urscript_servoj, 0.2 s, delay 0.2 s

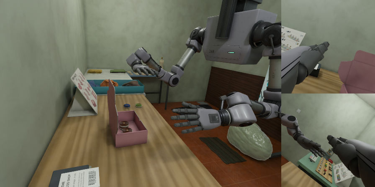R joints 25 5 104 76 -97 -51, 513 -70 1064, 6 55 -83, 8 83 56, 29, tips 56 104 75, 30 143 97, 5 153 102, -20 144 98, -44 122 85. L joints -14 9 122 52 -35 14, 478 167 986, 42 -79 -46, -90 -27 -36, 30, tips 56 -104 75, 30 -144 97, 5 -153 102, -20 -145 97, -44 -122 85. Torso joints 678. Base. Camera 887 573 1256, -44 -84 -31, -89 45 6
servoj([0.4408, 0.0805, 1.8152, 1.3276, -1.6860, -0.8910]) # right
rq_move(177) # right
set_thumb([0.056, 0.104, 0.075]) # right
set_index([0.030, 0.143, 0.097]) # right
set_middle([0.005, 0.153, 0.102]) # right
set_ring([-0.020, 0.144, 0.098]) # right
set_little([-0.044, 0.122, 0.085]) # right
servoj([-0.2430, 0.1596, 2.1254, 0.9140, -0.6060, 0.2496]) # left
rq_move(176) # left
set_thumb([0.056, -0.104, 0.075]) # left
set_index([0.030, -0.144, 0.097]) # left
set_middle([0.005, -0.153, 0.102]) # left
set_ring([-0.020, -0.145, 0.097]) # left
set_little([-0.044, -0.122, 0.085]) # left
set_torso([0.678])
set_base([0.000, 0.000, 0.0000])

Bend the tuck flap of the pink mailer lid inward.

servoj([0.4390, 0.0812, 1.8168, 1.3290, -1.6871, -0.8895]) # right
set_index([0.031, 0.143, 0.097]) # right
set_middle([0.005, 0.152, 0.102]) # right
set_little([-0.045, 0.122, 0.086]) # right
servoj([-0.2452, 0.1603, 2.1270, 0.9142, -0.6072, 0.2499]) # left
set_thumb([0.057, -0.103, 0.075]) # left
set_ring([-0.020, -0.144, 0.098]) # left
set_little([-0.045, -0.122, 0.085]) # left
set_base([0.094, -0.029, -0.0972])
